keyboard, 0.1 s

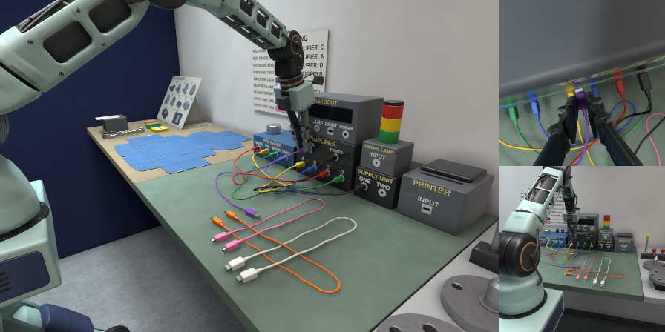R 154 240 831, 24 95 18, 58 1 -82, 15. Base. Camera 355, -1 35 94, 100 3 0

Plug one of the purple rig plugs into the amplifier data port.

> d2 w1 x15
